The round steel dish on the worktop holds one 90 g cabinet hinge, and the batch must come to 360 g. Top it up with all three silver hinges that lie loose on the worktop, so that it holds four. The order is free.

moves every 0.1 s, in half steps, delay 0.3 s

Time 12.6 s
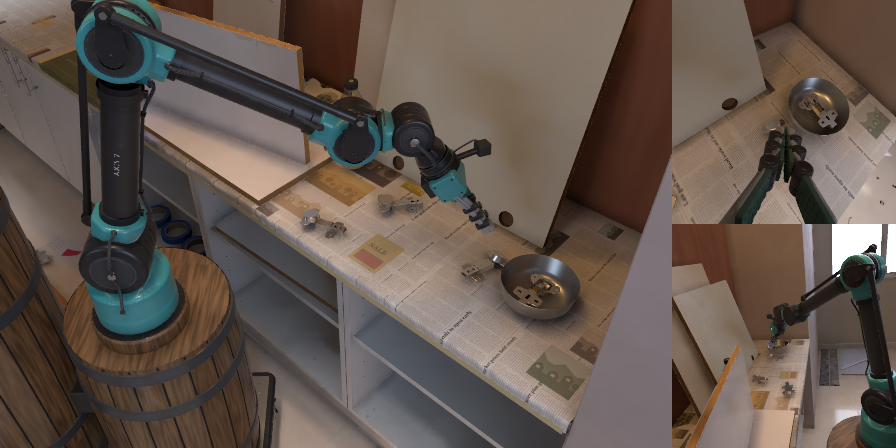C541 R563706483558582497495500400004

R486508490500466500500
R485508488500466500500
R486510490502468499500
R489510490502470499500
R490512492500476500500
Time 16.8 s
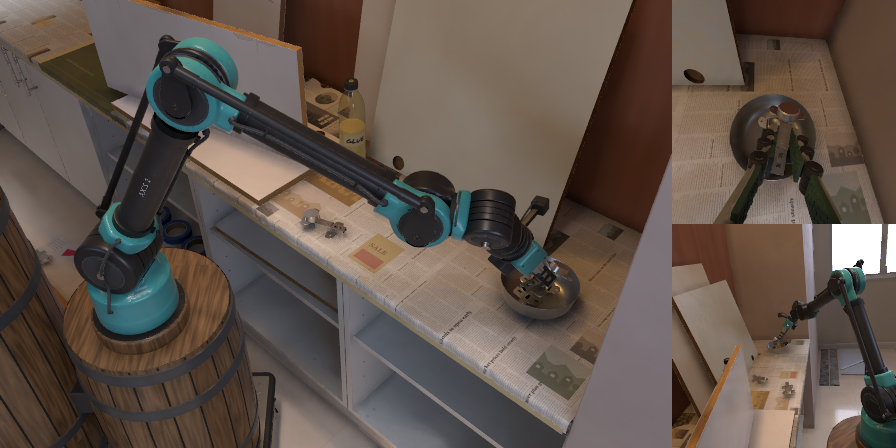C541 R587716457552580531550500414017

R498496501
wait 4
R498494504
hold
hold
hold
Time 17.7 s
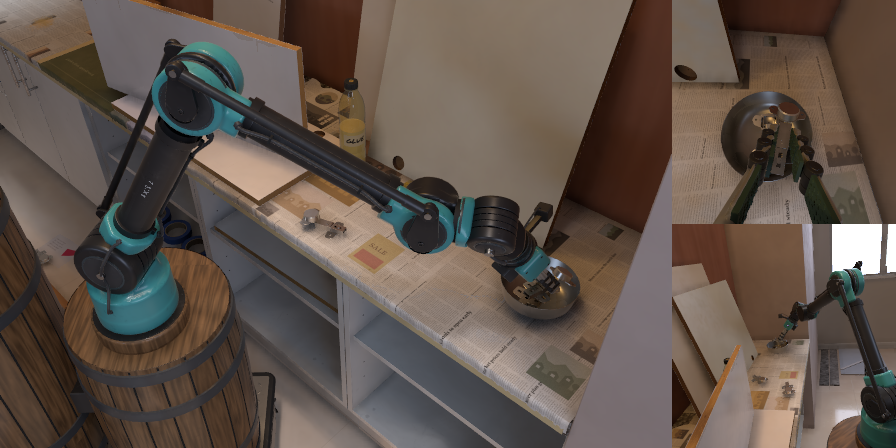C541 R587716456552580530550500414017

R498498501
R497502502
R497506502
R497508502
R497508502
R497508502
R498508501
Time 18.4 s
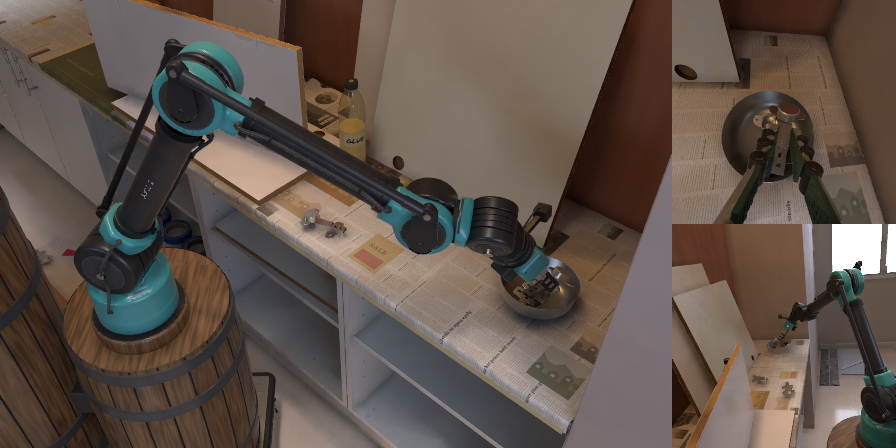C541 R587718457552580530550500414017

R498508501
R498506501
R498506501
R498508501
R498496501
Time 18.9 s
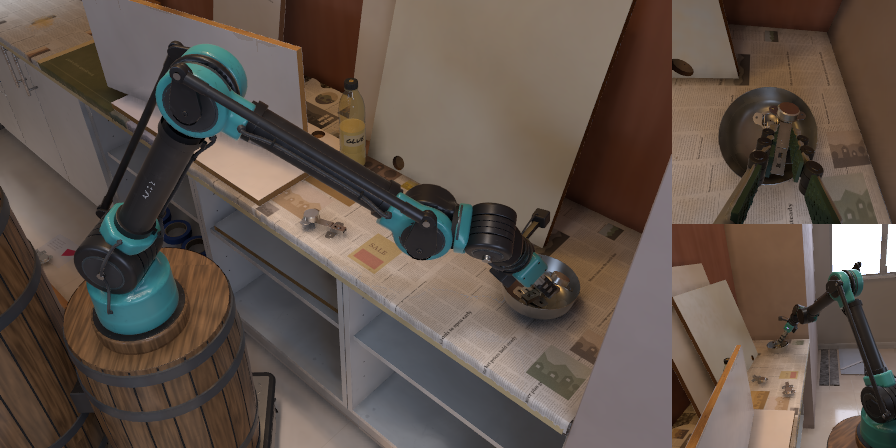C541 R587721457552580530550500414017

hold
hold
hold
hold
hold
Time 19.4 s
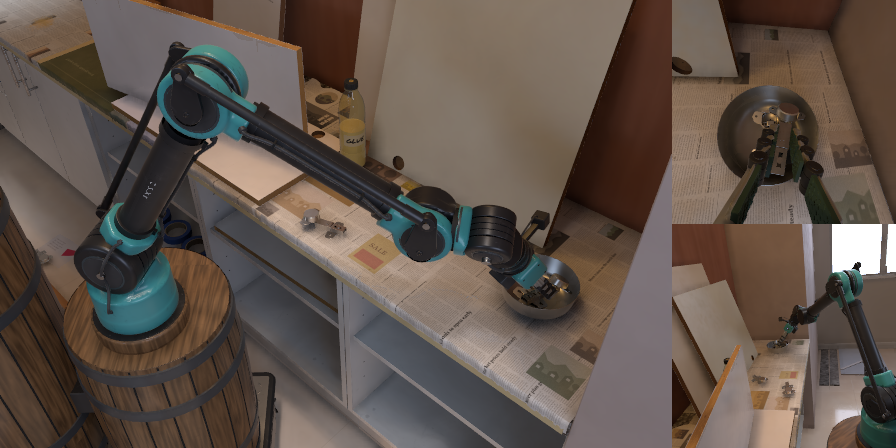C541 R587721457552580530550500414017

R497494499500500500514
hold
hold
hold
hold
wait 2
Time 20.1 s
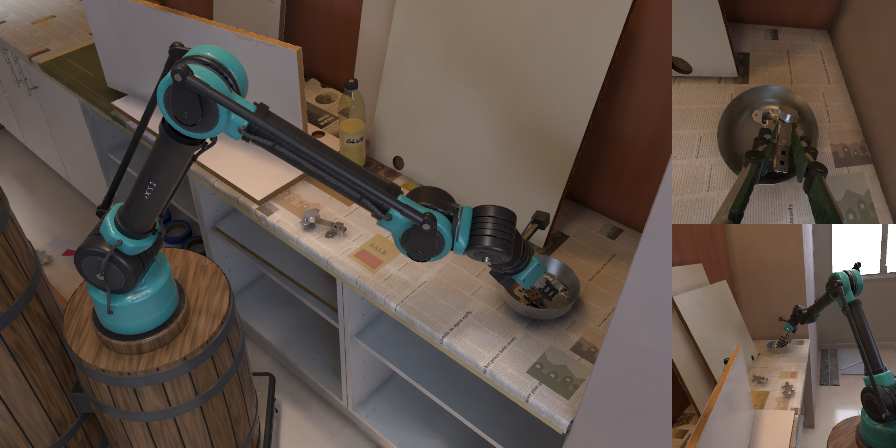C541 R587721457552580530550500414031

hold
R486470504500502500500
R470444510500508500500
R445434521498516501500
R425440534498524504515
R411450546496528505500
R408462552496530505500
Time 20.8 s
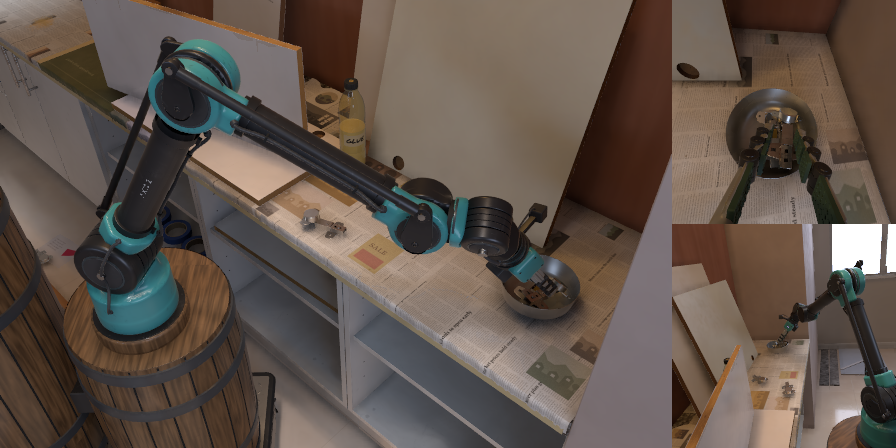C541 R583714458553580528547500412031

R404474555499532506500
R405482556500534507500
R404488557500532507500
R405490559499532506500
R404494557500532507500
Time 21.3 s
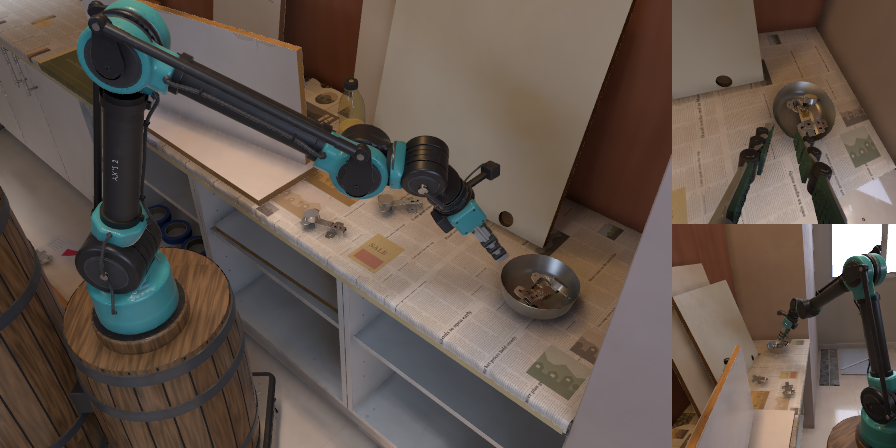C541 R560704471555583512521500402040

R405498559500532507500
R406500558502532506500
R405502559502530506500
R405506559503530508500
R405508559503530508500
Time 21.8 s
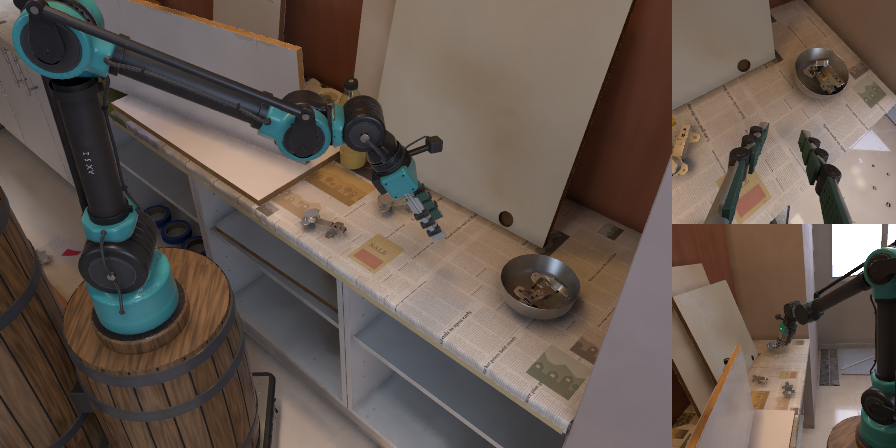C541 R535703486551586495491499400046

R406510561503528508500
R406510561503528508500
R406512561504526507500
R408516560504524507500
R413518556503520505500
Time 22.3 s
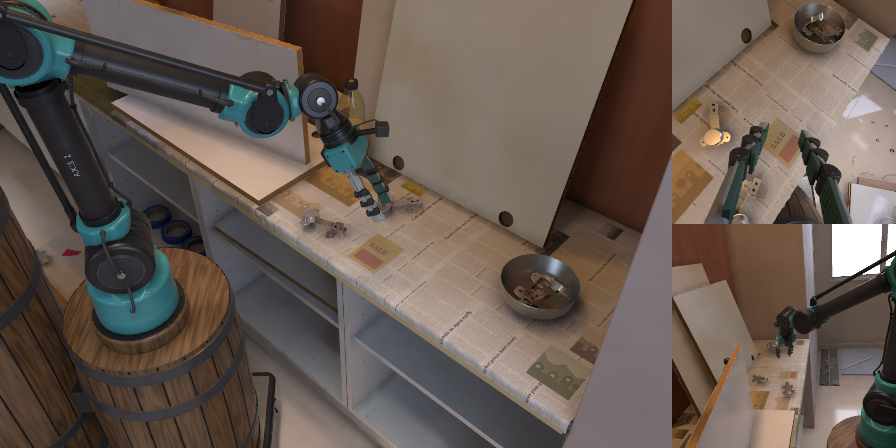C541 R510705502544588483465500406046

R419518552503516505500
R434516542503512505500
R453512530
R471506518502502503500
R487502509
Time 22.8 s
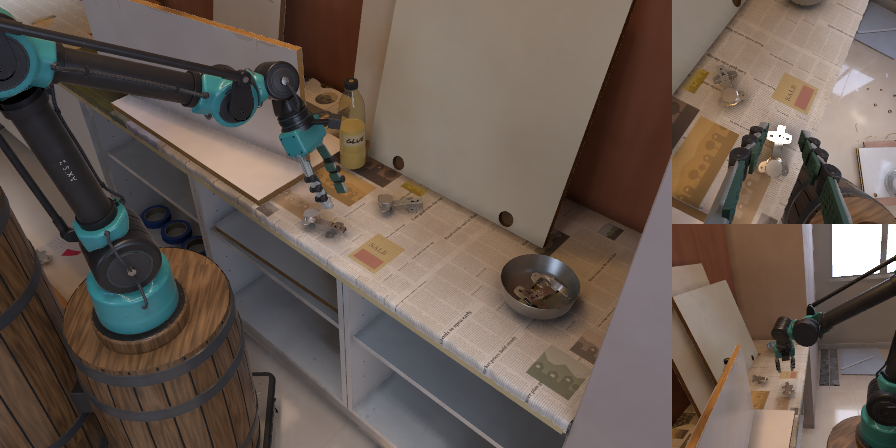C541 R489709516538590477449500414046

hold
hold
hold
hold
hold
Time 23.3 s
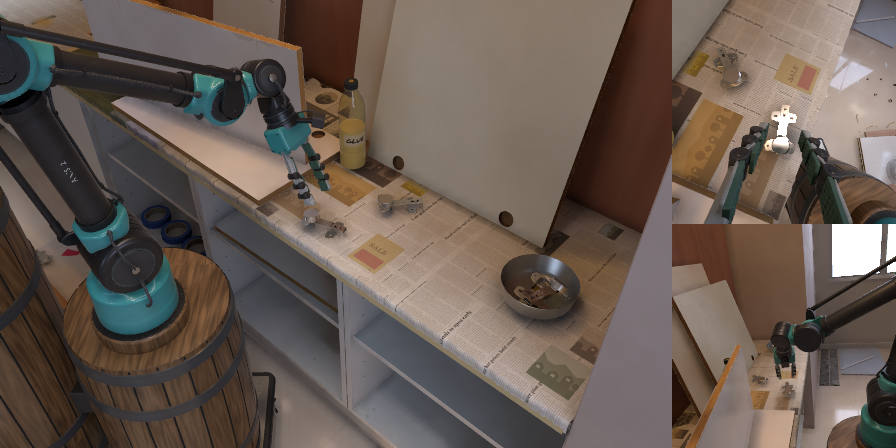C541 R482711520536590477446500416046

R499500498
hold
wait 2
R507526493500496500500
R516552487500492500500
R517562486
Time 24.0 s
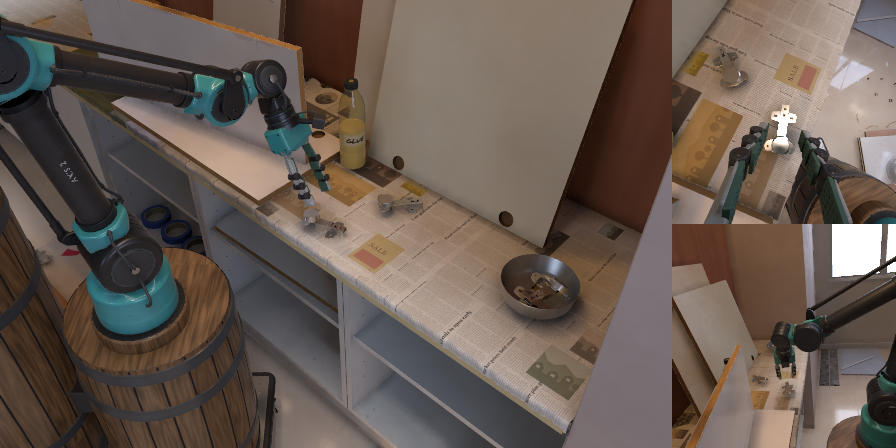C541 R482712520536591477446500416046

R516558487
R513548491500498500500
R510536493500498500460
R505520497500500500460
R503508498500502500460
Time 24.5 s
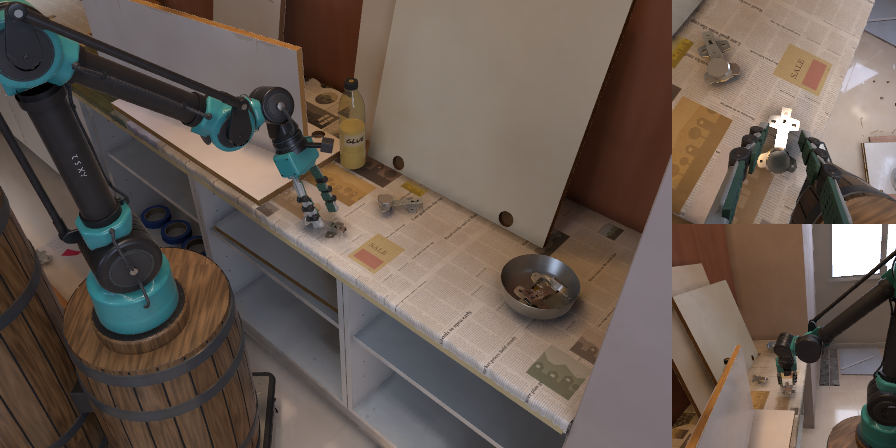C541 R487726517537591479450500414046

hold
R499498498500500500460
R497498499500500500468
hold
hold
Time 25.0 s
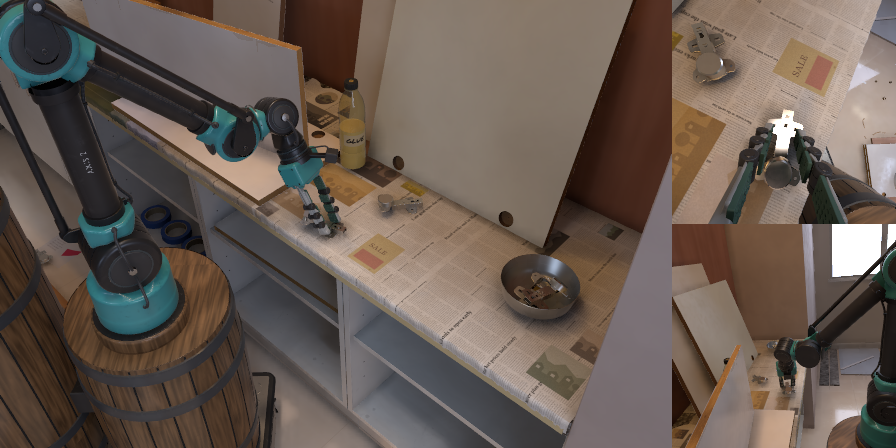C541 R488730516537591479449500414019

hold
R505474497500498500500
R516448492499498498500
R542434480496496493500
R566434469492494488500
R587442461493492485500
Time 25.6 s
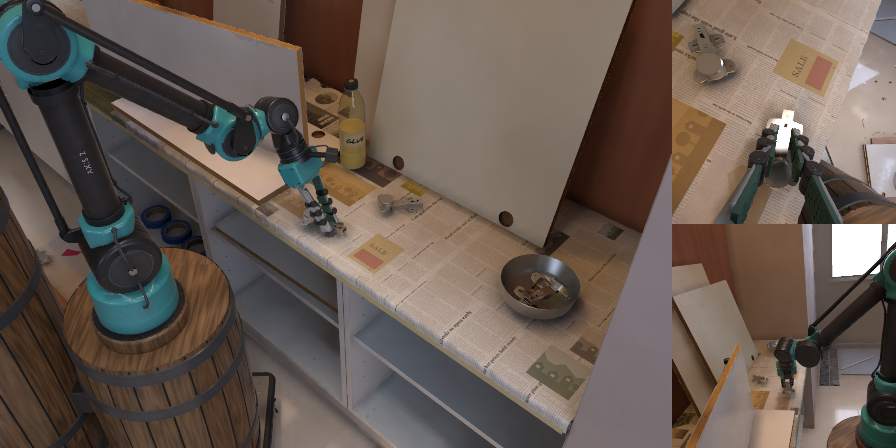C541 R488726516537591479450500413017

R595452455492490484500
R601464454491490482500
R603472453493492481500
R603476453494492483500
R604480452492490484500
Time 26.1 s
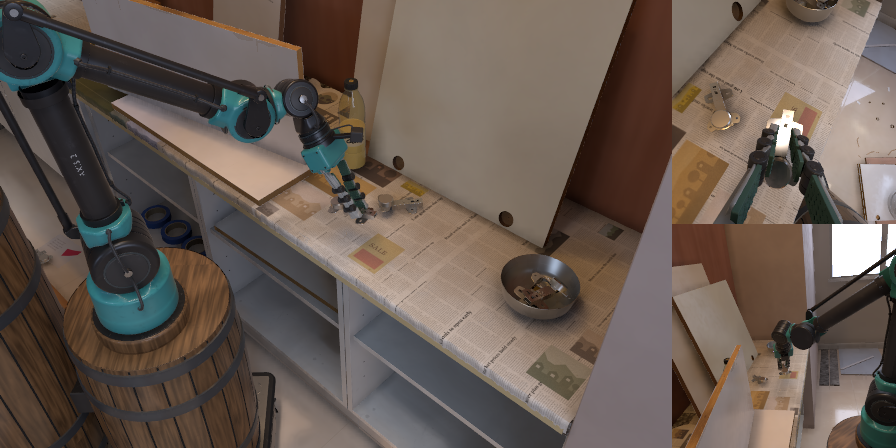C541 R508712506547585477456500410017

R604486452492490484500
R604488452494492483500
R604492452494492483500
R604494452494492483500
R604498452495492484500
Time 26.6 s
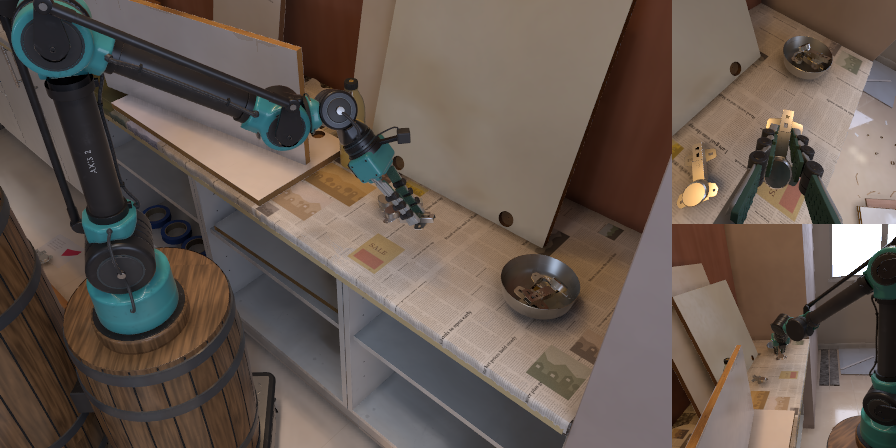C541 R536707493560577476463500407017

R606500453496492486500
R606504453496492486500
R603508453496494486500
R597512454497494488500
R588514460498496489500
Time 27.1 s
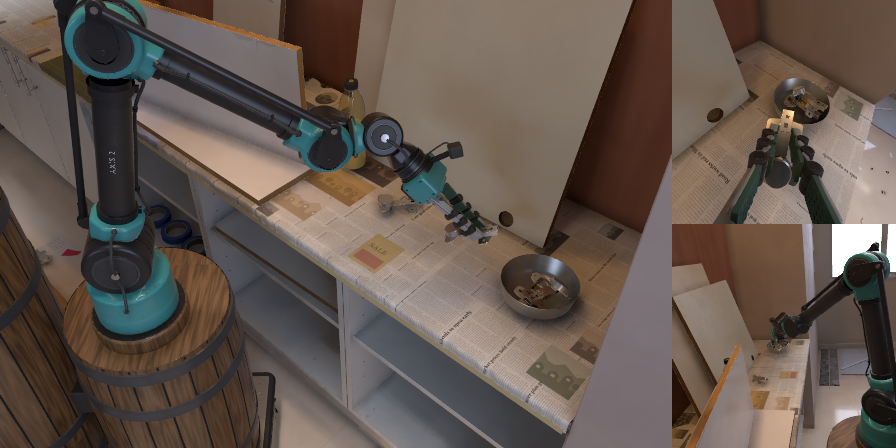C541 R564707480571567478470500405017

R570516469498498494500
R551514476498498497500
R528508489
R511502495
hold
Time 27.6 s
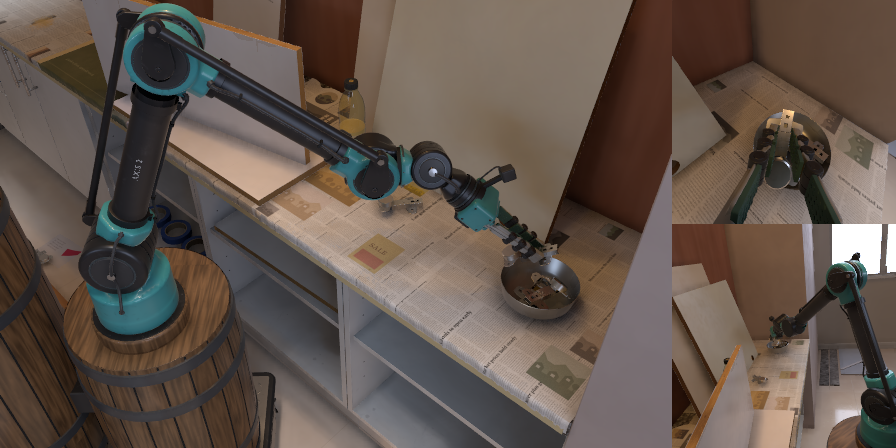C541 R587711469576561479474500404017

hold
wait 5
R497498502
R497502502
R497506502
R497508502502500499500
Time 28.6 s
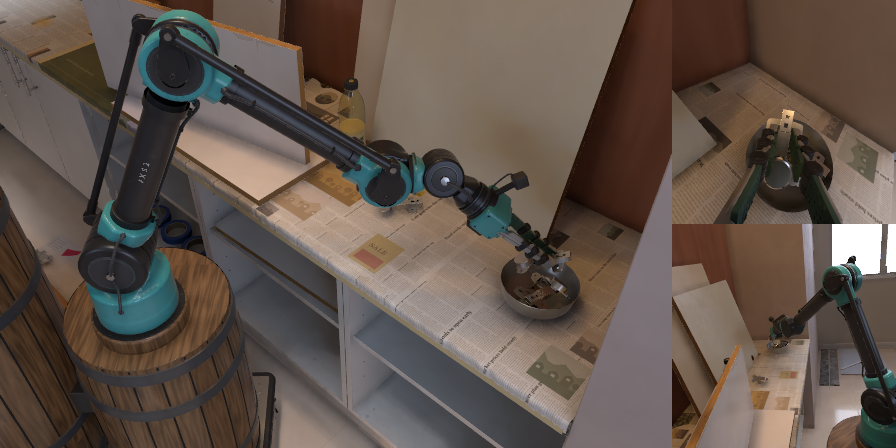C541 R589712468577561479474500403017

R498508501
R497508499
R497508499
R498508501
R498508501
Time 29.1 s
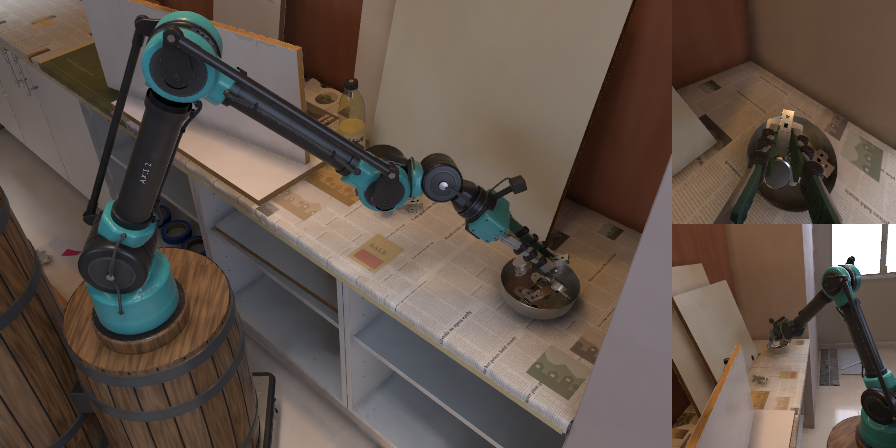C541 R589715469577560480474501403017

R498510501
R497510499
R498510501
R498508501
R498508501
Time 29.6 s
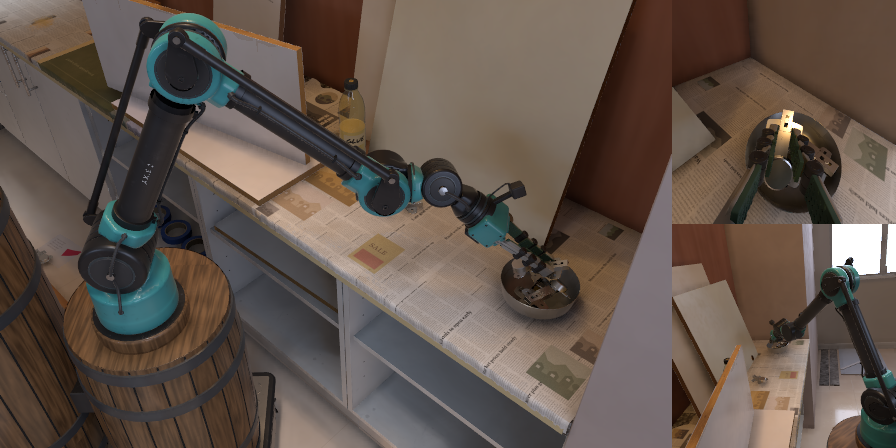C541 R589718469577561480474501403018

R497510499
R498494501
hold
hold
hold
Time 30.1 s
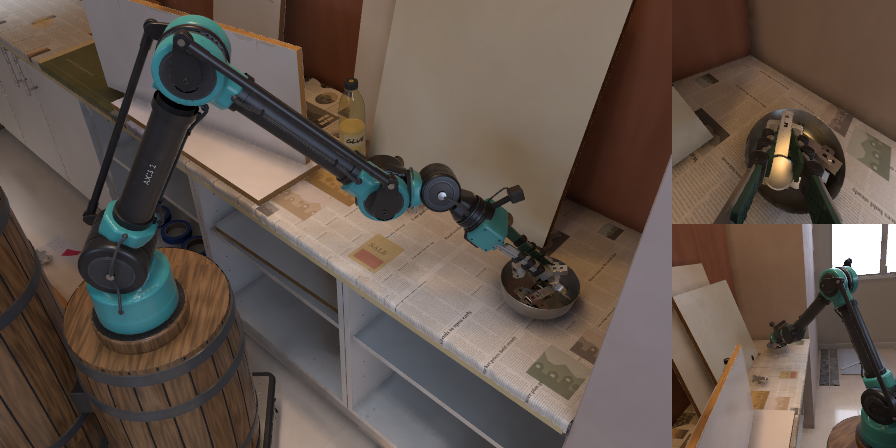C541 R589719469577560480474500403017

R497496499
hold
R497496499500500500514
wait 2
R498494501
hold
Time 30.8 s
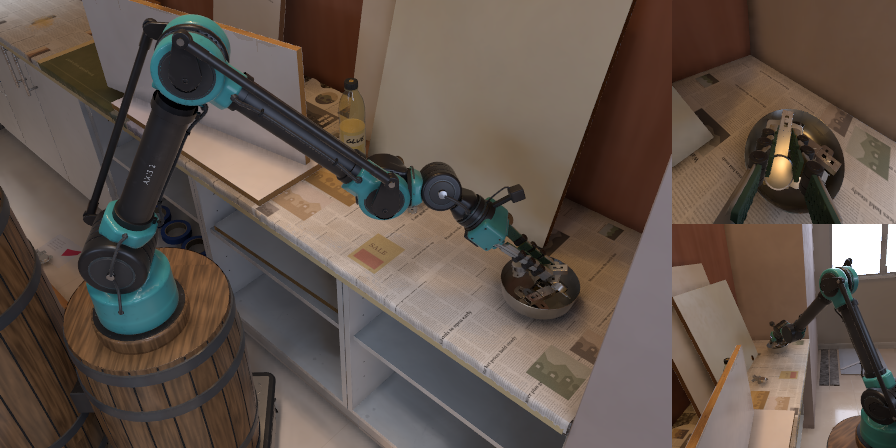C541 R589719469577561480474501403020

hold
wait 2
R498498501499500498469
hold
R498496501500500500500
R497496499
